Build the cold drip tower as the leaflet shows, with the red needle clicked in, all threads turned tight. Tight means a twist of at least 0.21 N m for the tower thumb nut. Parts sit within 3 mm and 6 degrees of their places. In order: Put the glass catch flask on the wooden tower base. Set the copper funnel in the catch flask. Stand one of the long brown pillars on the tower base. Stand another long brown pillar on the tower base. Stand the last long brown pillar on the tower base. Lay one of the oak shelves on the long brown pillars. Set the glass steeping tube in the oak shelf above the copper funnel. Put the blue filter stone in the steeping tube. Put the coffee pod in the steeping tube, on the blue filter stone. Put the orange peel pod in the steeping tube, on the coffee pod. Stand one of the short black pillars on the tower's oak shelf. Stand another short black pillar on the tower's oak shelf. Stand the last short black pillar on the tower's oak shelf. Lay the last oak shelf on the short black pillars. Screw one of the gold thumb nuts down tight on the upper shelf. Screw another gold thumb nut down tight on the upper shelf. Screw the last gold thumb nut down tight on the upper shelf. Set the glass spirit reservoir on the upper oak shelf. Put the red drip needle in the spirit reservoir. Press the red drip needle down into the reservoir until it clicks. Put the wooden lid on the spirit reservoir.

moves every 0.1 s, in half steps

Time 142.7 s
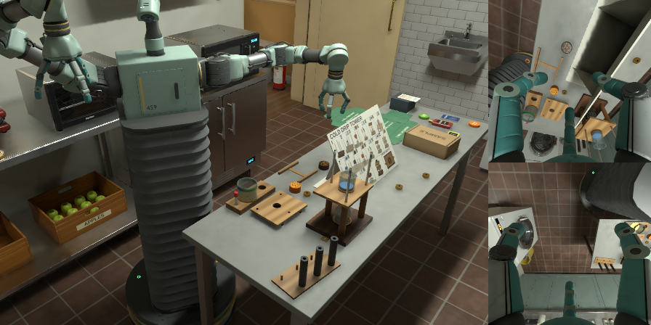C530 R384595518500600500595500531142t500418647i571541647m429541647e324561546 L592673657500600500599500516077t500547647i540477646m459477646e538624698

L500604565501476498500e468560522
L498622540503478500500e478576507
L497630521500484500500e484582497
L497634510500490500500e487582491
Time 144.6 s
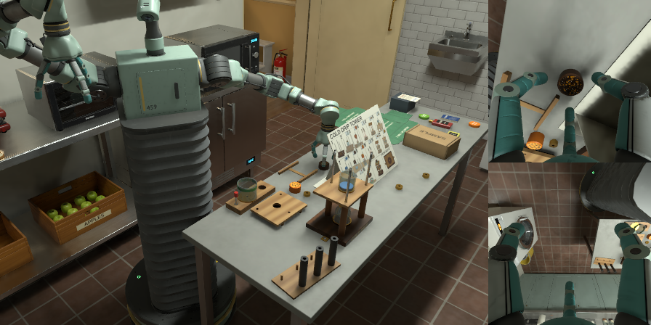C530 R384595518500600500595500531142t500418647i571541647m429541647e324561546 L592734664500600500596500529077t500547647i540477646m459477646e531657693

L500498500
hold
hold
hold
L498504499t500496500i497502500m504502500
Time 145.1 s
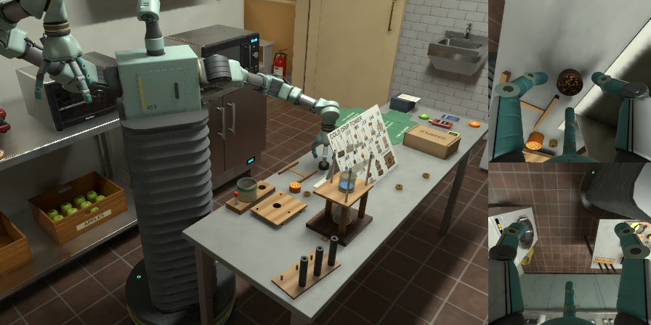C530 R384595518500600500595500531142t500418647i571541647m429541647e324561546 L592734664500600500596500529077t500547647i540477646m459477646e531657693

L500512497498500499500t500495500i496503500
L500520497t500495500i496503500m504502500
L499522502t500495500i496502500m504502500
L499520502t500495500i496502500m504502500
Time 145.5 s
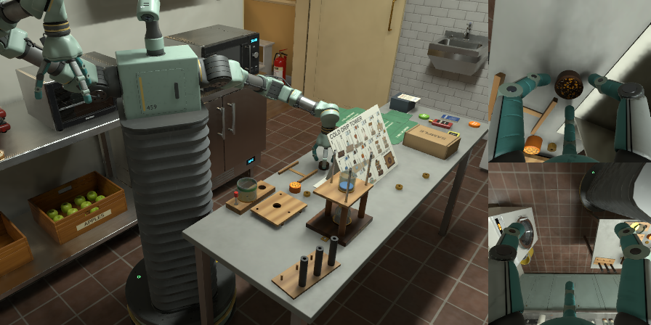C530 R384595518500600500595500531142t500418647i571541647m429541647e324561546 L593738663500600500596500529066t500540647i536480646m464479646e531658692

L499516502t500495500i496502500m504502500
Lt500495500i496502500m504502500
Lt500495500i496502500m504502500
L497498500t500495500i496502500m504502500
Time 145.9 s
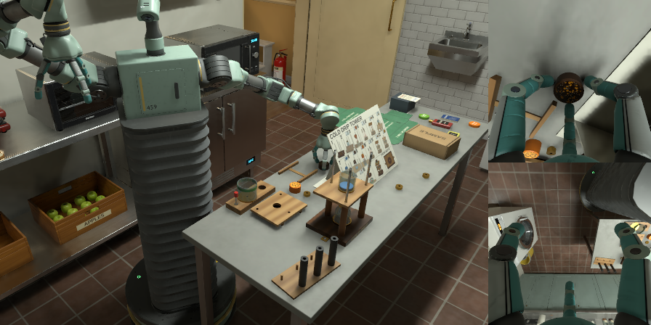C530 R384595518500600500595500531142t500418647i571541647m429541647e324561546 L593740663500600500596500529054t500534647i531482646m469482646e531660691

Lt500495500i496502500m503502500
Lt500495500i496502500m503502500
Lt500495500i496502500m503502500
Lt500495500i496503500m503502500
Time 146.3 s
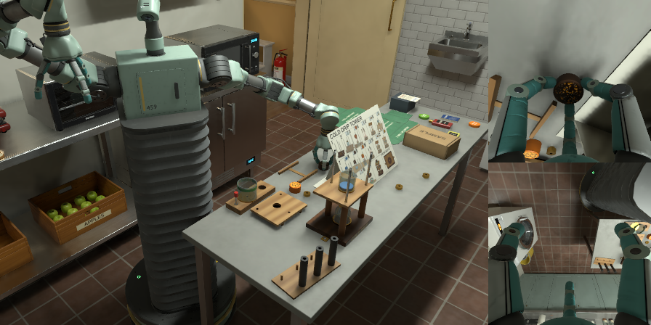C530 R384595518500600500595500531142t500418647i571541647m429541647e324561546 L593740663500600500596500529046t500528647i527484647m472484646e531660691

Lt500499500i500501500m499500500
Lt500496498i495504498m505503499
L499494502t500491497i489507496m510506497
L499474502t500489496i486508495m514508495
L499448502i486508495e500476516
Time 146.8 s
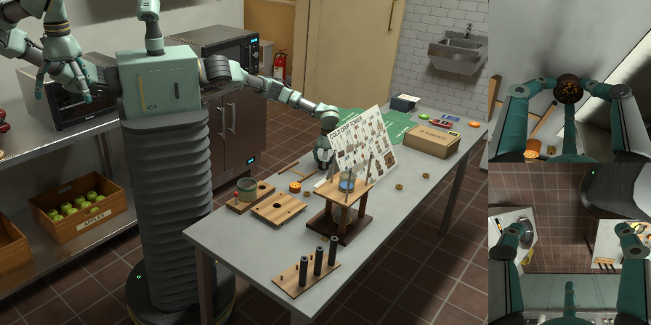C530 R384595518500600500595500531142t500418647i571541647m429541647e324561546 L593739663500600500596500529043t500527646i526485646m473484646e531659691

L497414500e502458525
L496390502e502442531
L496370502e503430534
L496362502e507424529
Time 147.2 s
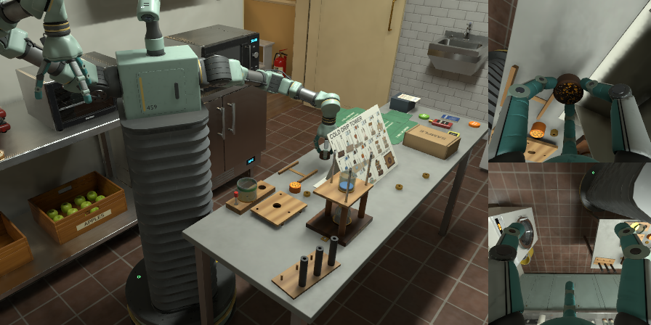C530 R384595518500600500595500531142t500418647i571541647m429541647e324561546 L593723663501600500596500529043t500527646i526485646m473484646e531651696

L497360500e508424525
L497364500e511426518
L497384500
L497406500
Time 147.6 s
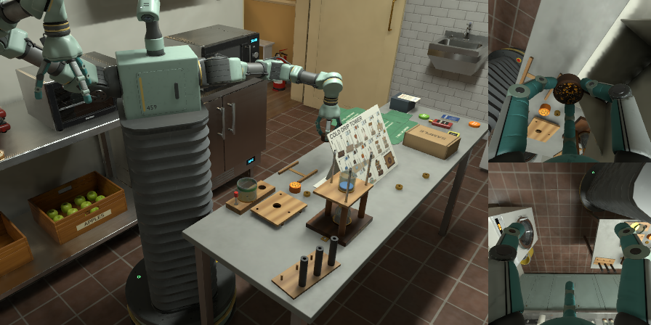C530 R384595518500600500595500531142t500418647i571541647m429541647e325561546 L593701663501600500596500530043t500527646i526485646m473484646e532639700

L497442500
L497470500
hold
hold
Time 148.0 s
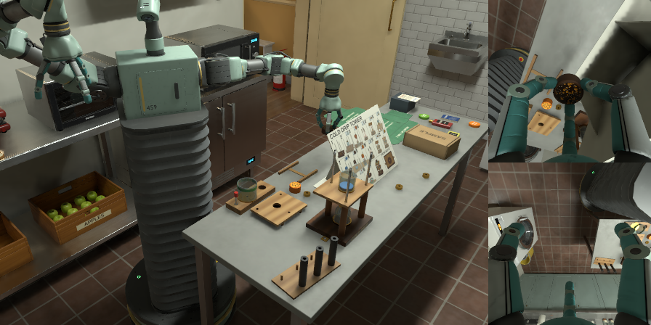C530 R384595518500600500595500531142t500418647i571541647m429541647e325561546 L592694663500600500596500529043t500527646i526485646m473484646e533634701

L499496502
hold
L498484499500506500500
L497462495500514500500
L496432486500524500500
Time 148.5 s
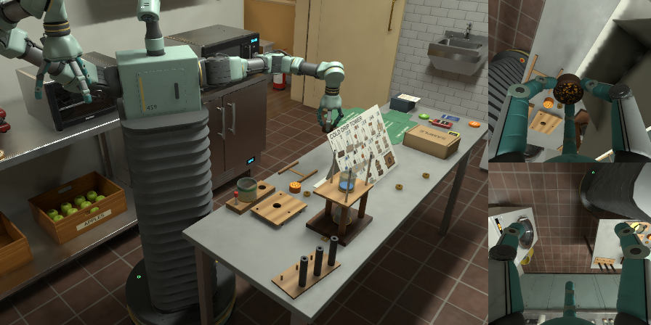C530 R384595518500600500595500531142t500418647i571541647m429541647e324561546 L593691663500600500597500525043t500527646i526485646m473484646e533633701

L495404475500536500500e514442496
L495390459500544500500e520440488
L495390441500548500500
L495406420500550500500i486506495
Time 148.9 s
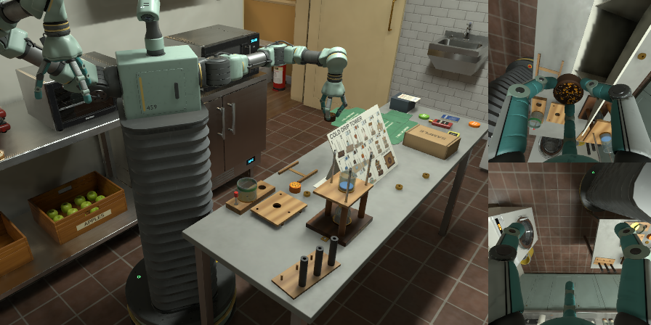C530 R384595518500600500595500531142t500418647i571541647m429541647e324561546 L592673655500600500600500501043t500527646i526485646m473484646e536623699

L495432398500550500500
L493456381500550500500
L494470371500550500500e560488430
L494478369500550500500
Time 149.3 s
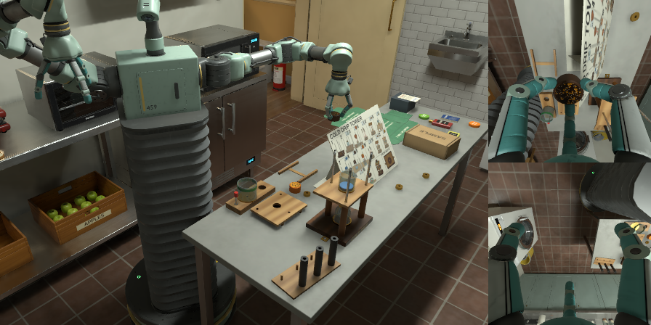C530 R384595518500600500595500531142t500418647i571541647m429541647e324561546 L592666635500600500596500472043t500527646i526484646m473485646e545617690

L492480367500550500500
L494482369500550500500
L492482367499550502500
L492482367497548500500i487507495m514506495
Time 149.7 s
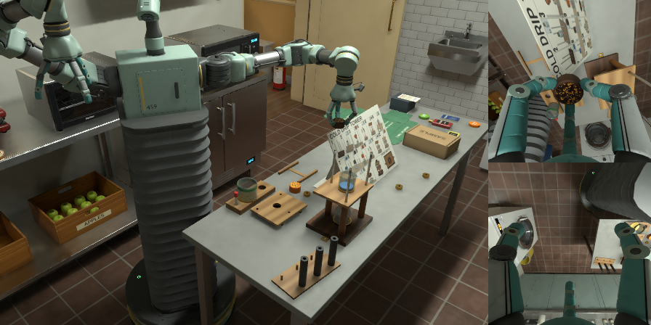C530 R384595518500600500595500531142t500418647i571541647m429541647e324561546 L592663613500600500584500445043t500527646i526484646m473485646e555615675

L492482367497550500500
L494480369498550499500
L492480367500550500500
L494482366500550500500
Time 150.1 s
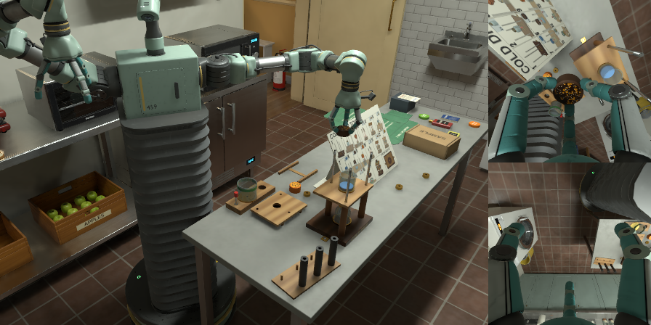C530 R384595518500600500595500531142t500418647i571541647m429541647e324561546 L592661590500600500564500423043t500527646i526484646m473484646e563616656

L494484366500550500500
L492492367498550499500
L493508370498548499500
L493538389498542499500
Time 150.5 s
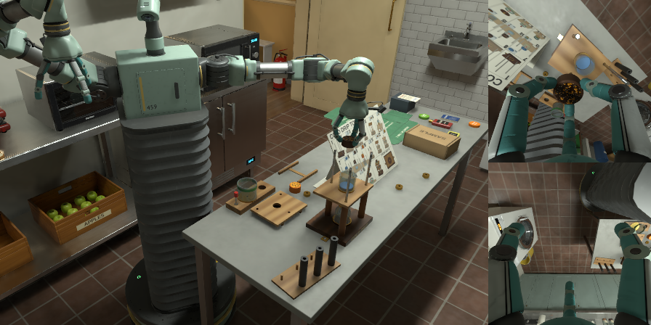C530 R384595517500600500595500531142t500418647i571541647m429541647e324561546 L591661568499600500540500408043t500527646i526484646m473484646e566619634

L493574418498532499500
L496594452498520499500
L497594479
L497570495
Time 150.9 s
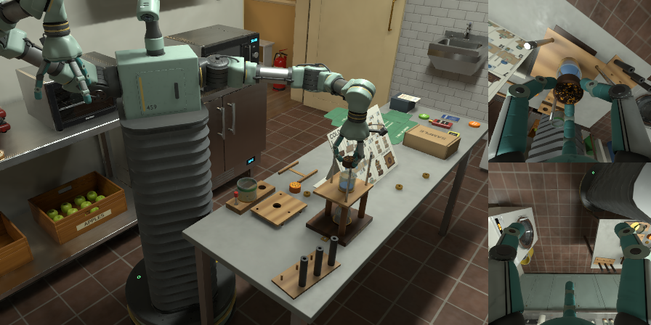C530 R384595517500600500595500531142t500418647i571541647m429541647e324561546 L591676559500600500529500404043t500527646i526484646m473484646e566624625

L497538500
L496514502
hold
hold
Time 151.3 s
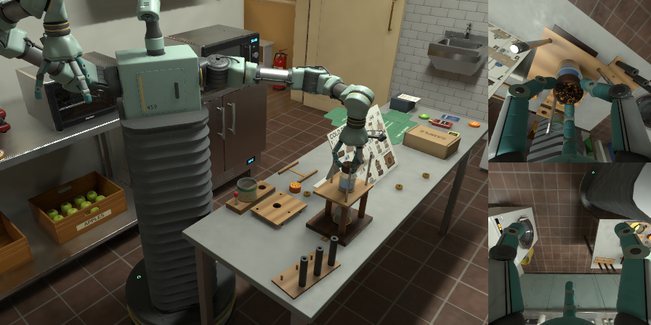C530 R384595518500600500595500531142t500418647i571541647m429541647e324561546 L591680559500600499529499404043t500527646i526484646m473484646e566626625

hold
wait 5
L496496502
hold
hold
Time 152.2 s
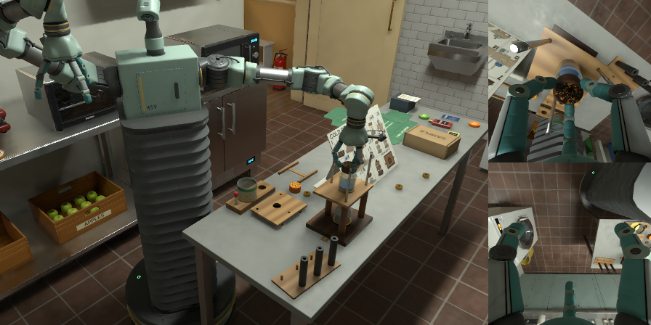C530 R384595518500600500595500531142t500418647i571541647m429541647e324561546 L591679559500600499529499404043t500527646i526484646m473484646e566626625

L497508503
L497520503
L499526502503500500500
L499526502
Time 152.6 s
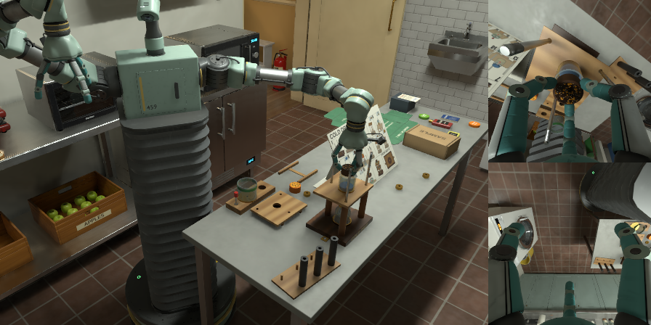C530 R384595518500600500595500531142t500418647i571541647m429541647e324561546 L591683559500600500529500404043t500527646i526484646m473484646e566627625

L497522500
L496518502
L496512502
hold
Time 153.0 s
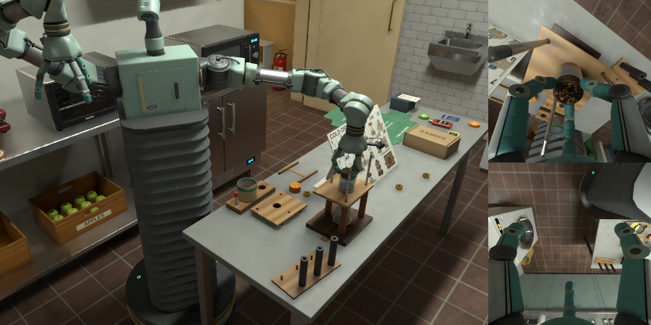C530 R384595518500600500595500531142t500418647i571541647m429541647e324561546 L591686559500600501529501404043t500527646i526484646m473484646e565629625

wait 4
L497500500
hold
hold
Lt500493498i489505497m511505497
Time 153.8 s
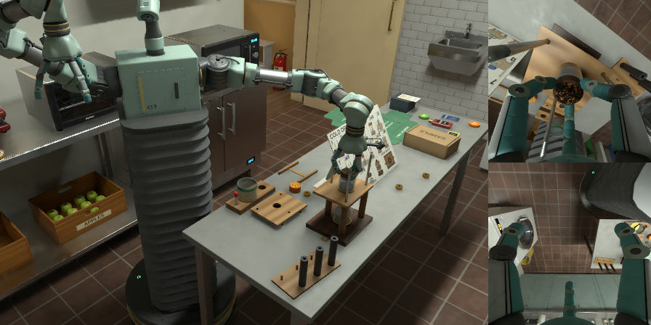C530 R384595518500600500595500531142t500418647i571541647m429541647e324561546 L591687559500600501529501404043t500527646i526484646m473484646e565629624

Lt500498499i496502499m504502499
Lt500501500i501500500m499500500
Lt500502500i502499500m498499500
Lt500503500i503498500m498498500
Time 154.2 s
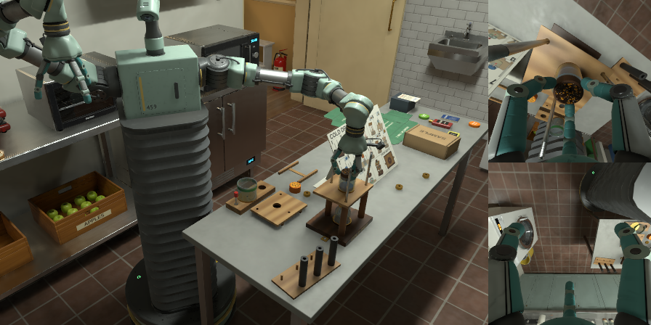C530 R384595518500600500595500531142t500418647i571541647m429541647e324561546 L591687559500600501529501404047t500529647i527484646m471483646e565629624

Lt500504500i504498501m497498500
Lt500513500i513493501m490494500
Lt500516500i518490501m489494500
Li513493500m492496500
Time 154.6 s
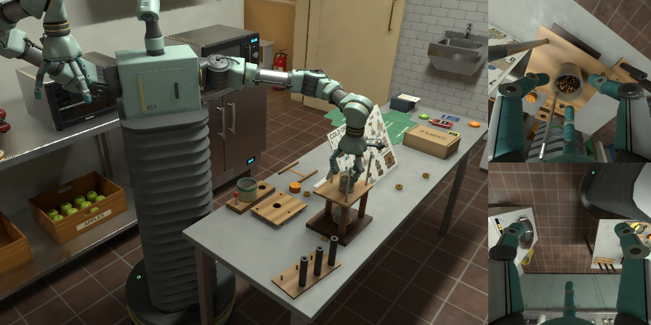C530 R384595518500600500595500531142t500418647i571541647m429541647e324561546 L591687559500600501529501404074t500543647i540476647m462478647e565629624

Li504498500
L497496503i499501500
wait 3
L496492502
L496472502
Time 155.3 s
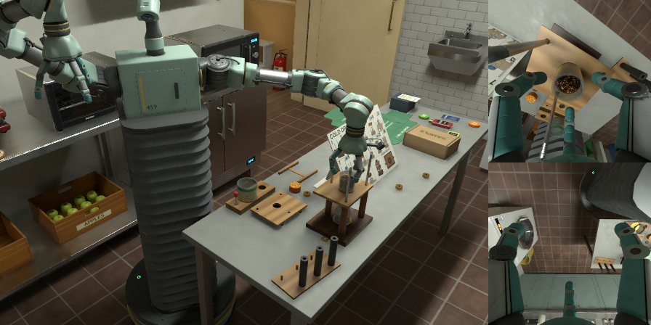C530 R384595518500600500595500531142t500418647i571541647m429541647e324561546 L591687559500600501529501404078t500547646i541476647m460477647e565629625

L497444500
L499410502
L495386506
L481386528
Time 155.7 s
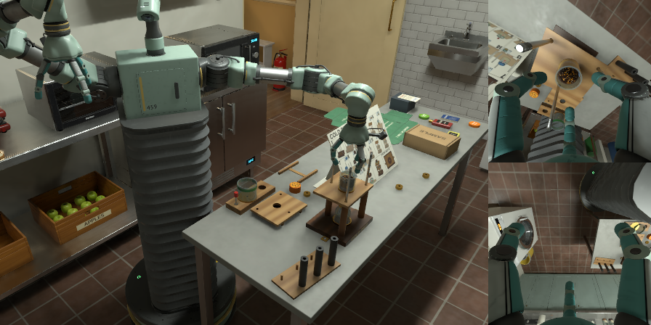C530 R384595518500600500595500531142t500418647i571541647m429541647e324561546 L591675559500600501529501404078t500547646i541476647m460477647e566624624

L462404557
L444438587
L432468608500500500500
L426488618
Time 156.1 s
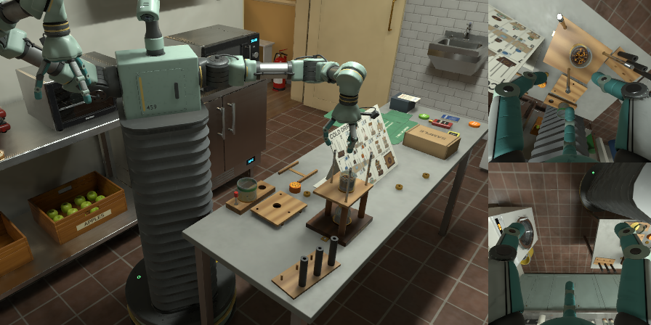C530 R384595518500600500595500531142t500418647i571541647m429541647e324561546 L583663570500600500529500404078t500547646i541476647m460477647e566619637

L423498624
L423508621e475480628
L423520618e467484625
L425540612e461490617
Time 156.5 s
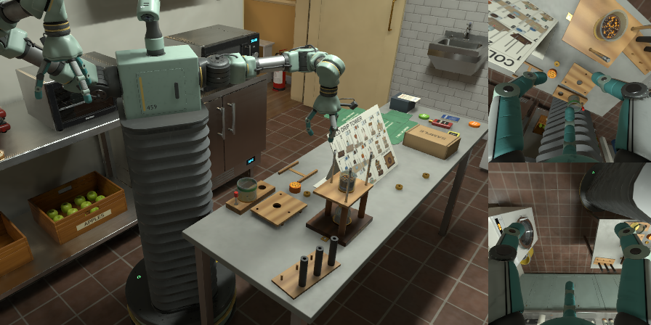C530 R384595518500600500595500531142t500418647i571541647m429541647e324561546 L571664591501600500529500404078t500547646i541476647m460477647e562616660

L432558605
L441582594
L448600582
L456614567
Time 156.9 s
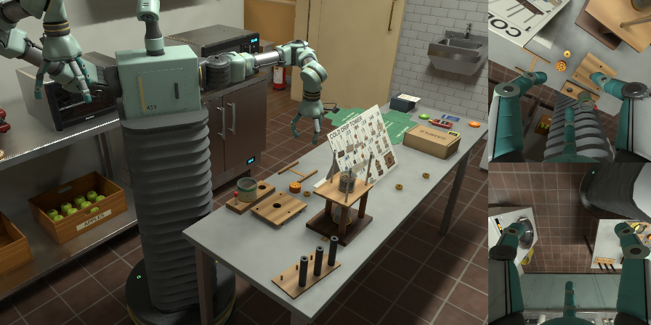C530 R384595518500600500595500531142t500418647i571541647m429541647e324561546 L561677607501600500529500404078t500547646i541476647m460477647e554615676

L463622555e479512540
L471626543
L477630536
L482634527
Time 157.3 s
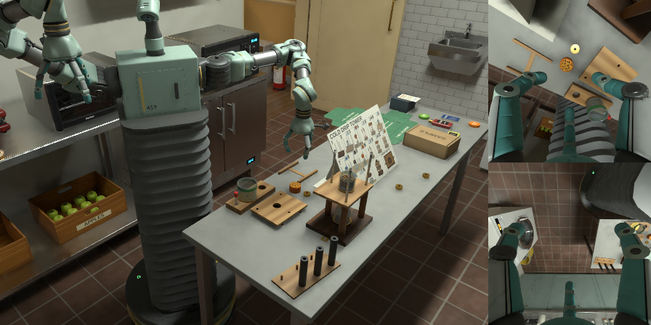C530 R384595518500600500595500531142t500418647i571541647m429541647e324561546 L556698615500600501529501404078t500547646i541476647m460477647e552616681

Re500500500 L487636521e523524464
L490636515e526528448
L492630512e533526434
L494610510e535516428
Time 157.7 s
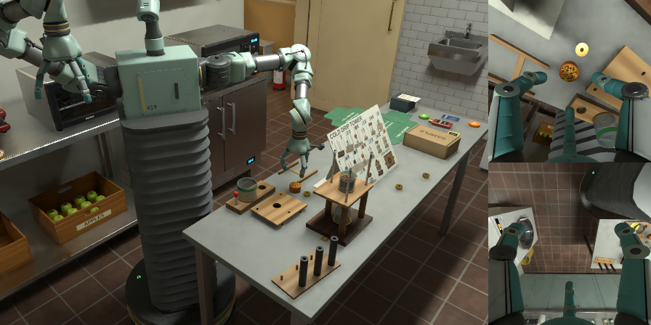C530 R384595518500600500595500531142t500418647i571541647m429541647e324561546 L554722617500600501529501404078t500547646i541476647m460477647e556620673

L495586509e530510431
L496552505
L496526502
hold
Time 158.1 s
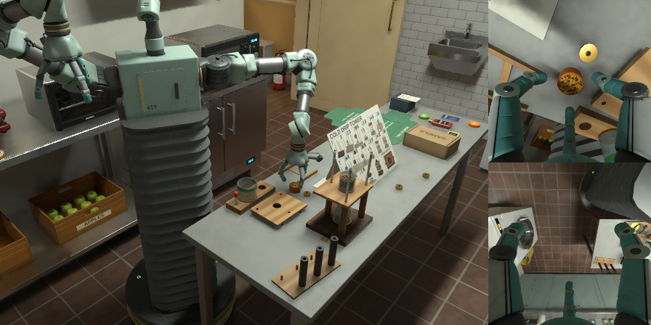C530 R384595517500600500595500531142t500418647i571541647m429541647e324561546 L554733618500600501529501404078t500547646i541476647m460477647e560622664

hold
hold
hold
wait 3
L500496500
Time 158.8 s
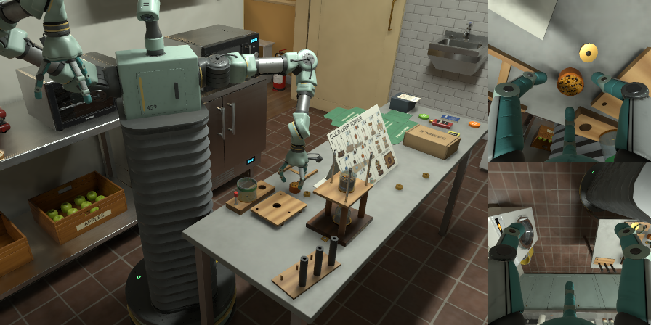C530 R384595518500600500595500531142t500418647i571541647m429541647e324561546 L554734618500600500529500404078t500547646i541476647m460477647e560622664

hold
hold
hold
L497504500t500496500i496502500m504502500
L498510499t500495500i496503500
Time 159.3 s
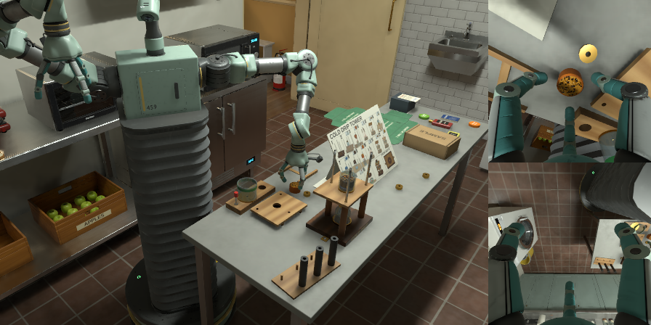C530 R384595518500600500595500531142t500418647i571541647m429541647e324561546 L554734618500600500529500404074t500545647i539477647m461478647e560622664

L497516500498500499500t500495500i496503500m504502500
L497518500t500495500i496503500m504502500
L497518500t500495500i495503500m504502500
L497514500t500495500i495503500m504502500
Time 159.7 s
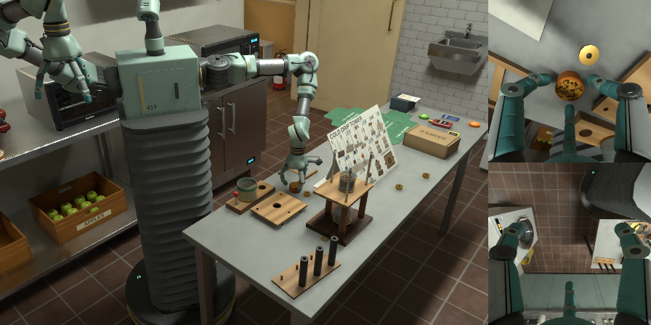C530 R384595518500600500595500531142t500418647i571541647m429541647e324561546 L554737618500600500529500404062t500538647i534480647m466480647e561623661

L499508502t500495500i495503500m504502500
Lt500495500i495503500m504503500
Lt500495500i495503500m504503500
Lt500495500i495503500m504503500
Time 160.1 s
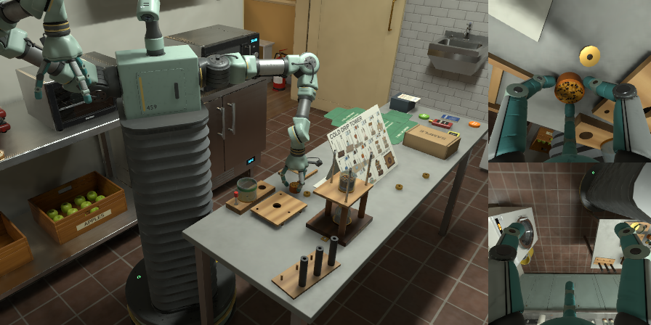C530 R384595518500600500595500531142t500418647i571541647m429541647e324561546 L554738618500600500529500404050t500532647i529484647m470483647e562623660

Lt500495500i495503500m504502500
Lt500495500i495503500m505502500
Lt500498499i497501499m503501499
Lt500495498i492504497m508504497
Lt500490496i487508494m513508495
L499494502t500489496i485509494m514508495
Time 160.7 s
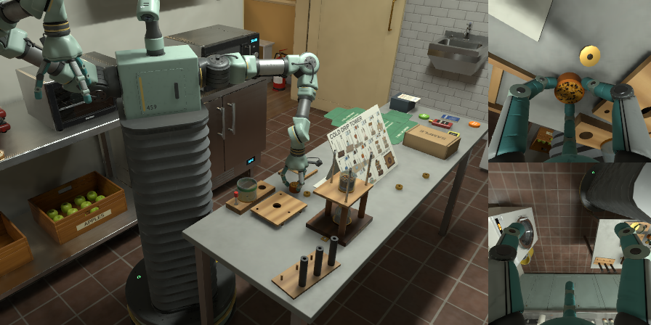C530 R384595518500600500595500531142t500418647i571541647m429541647e324561546 L554738618500600500529500404044t500529646i526485647m473485646e562623660

L497480500i486508494
L497464500
L497452500
Re501502498 L499448502e490480531
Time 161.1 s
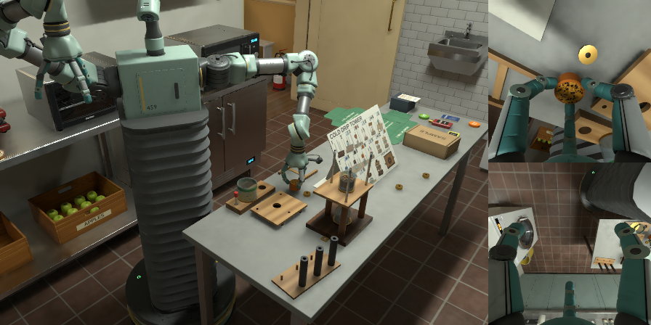C530 R384595518500600500595500531142t500418647i571541647m429541647e324561546 L554734618500600500529500404043t500529646i525485646m473485646e560622664

L497460500
hold
hold
L499496502
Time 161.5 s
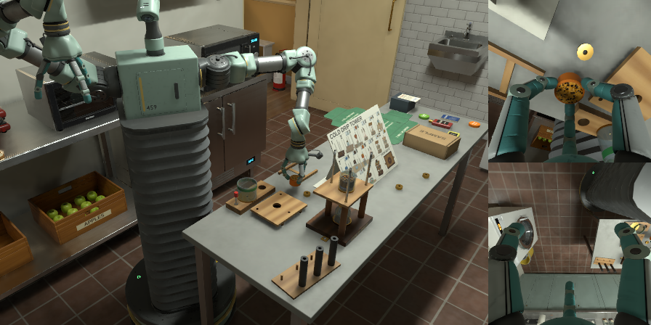C530 R384595518500600500595500531142t500418647i571541647m429541647e324561546 L554729617500600500529500404043t500529646i525485646m473485646e559620666

hold
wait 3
L497498503
hold
hold
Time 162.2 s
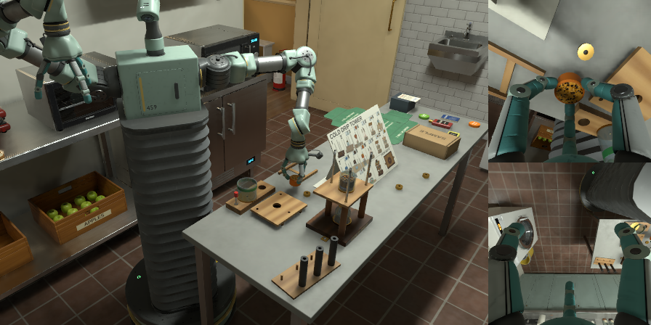C530 R384595518500600500595500531142t500418647i571541647m429541647e324561546 L554730618500600500529500404043t500529646i525485646m473485646e559620666

L500472500
L500444497
L501408496
L501382496
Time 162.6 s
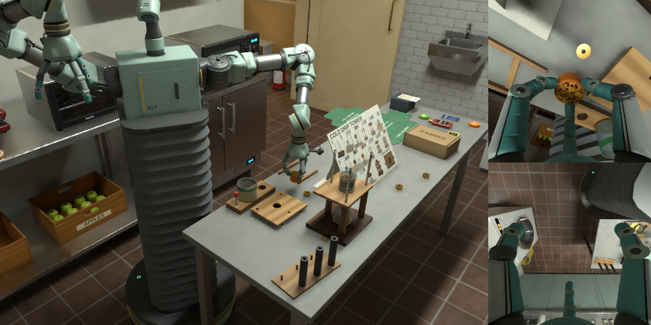C530 R384595518500600500595500531142t500418647i571541647m429541647e324561546 L554723617500600500529500404043t500529646i525485646m473485646e557617671

L501364493
L502358491e470474548
L508358481
L517360470
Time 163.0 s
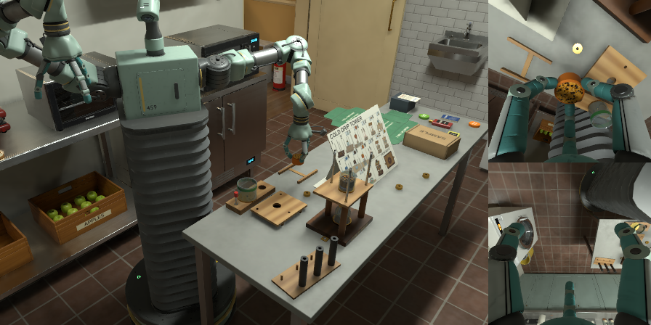C530 R384595518500600500595500531142t500418647i571541647m429541647e324561546 L555700615501600500529499404043t500529646i525485646m473485646e552612680

L527368452
L538378437
L546390421
L551398412
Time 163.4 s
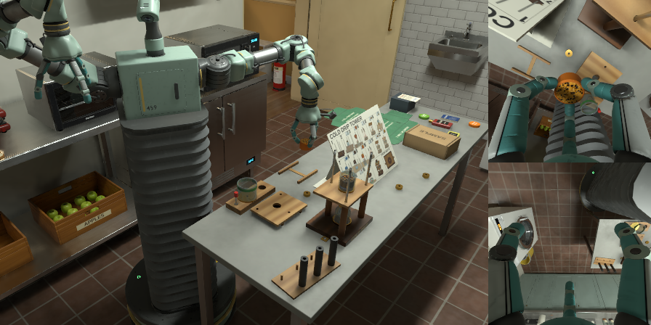C530 R384595518500600500595500531142t500418647i571541647m429541647e325561546 L562679606501600500529500404043t500529646i525485646m473485646e554611676

L555404408
L556408406
L557416402
L559428397
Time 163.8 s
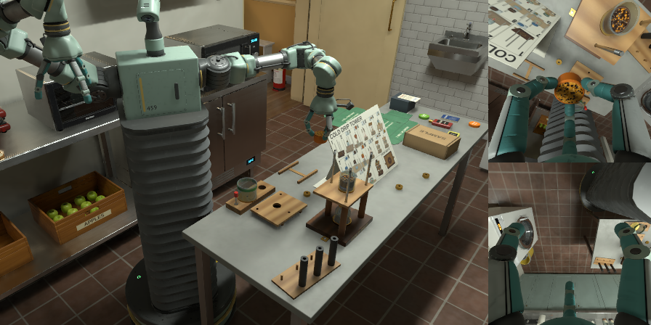C530 R384595518500600500595500531142t500418647i571541647m429541647e324561546 L572664590500600500529500404043t500529646i525485646m473485646e562615659

L561450392e531540358
Re501496496 L566474386500498500500e521530355
L567500384e513514359
Re503500500 L565524390e502504371
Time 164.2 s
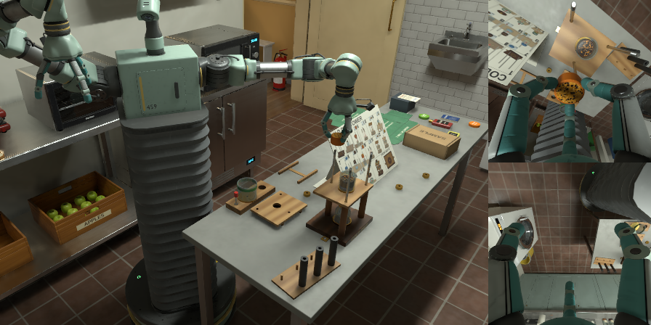C530 R384595518500600500595501531142t500418647i571541647m429541647e324560546 L584659571499600500529500404043t500529646i525485646m473485646e566620637

L551560415i487509495m513509495
L535588446
L517598477
L505584494
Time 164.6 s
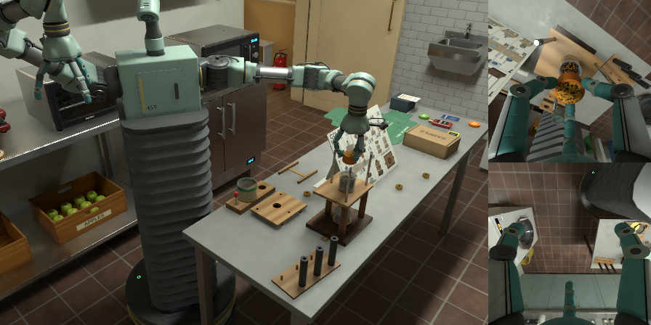C530 R384595517500600500595500531142t500418647i571541647m429541647e324560546 L591671559500600500529500404043t500529646i525486646m473485646e566624625

L500554500
hold
L497508500
hold
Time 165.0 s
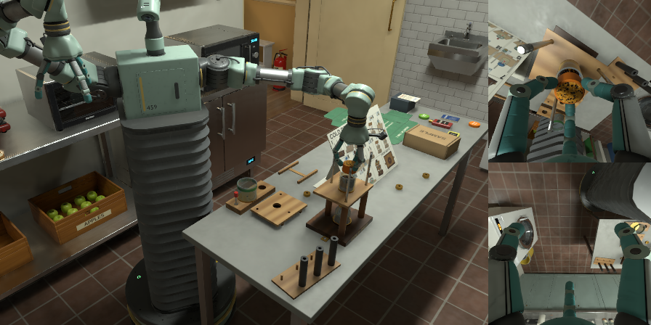C530 R384595518500600500595500531142t500418647i571541647m429541647e324560546 L591678559500600500529500404043t500529646i525486646m473485646e566627625

L496498502
hold
hold
hold
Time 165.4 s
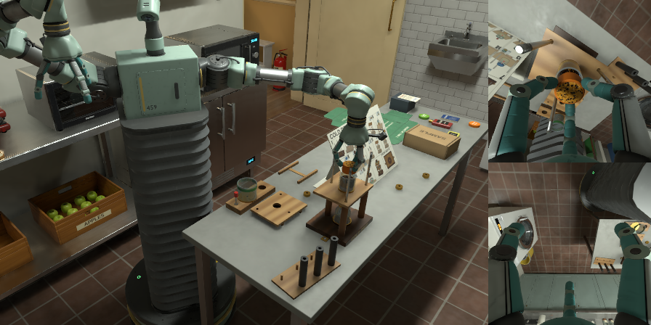C530 R384595518500600500595500531142t500418647i571541647m429541647e324560546 L591679559500600500529500404043t500529646i525486646m473485646e566627625

hold
L497508503
L496520505
L496528505
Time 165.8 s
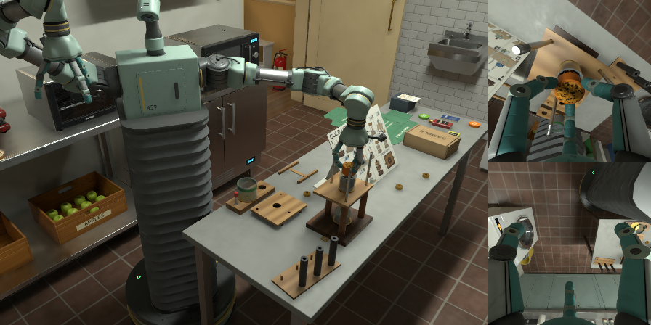C530 R384595518500600500595500531142t500418647i571541647m429541647e324560546 L591681559500600500529500404043t500529646i525486646m473485646e566628625

L496528505
L497526503
L497522503
L496514502
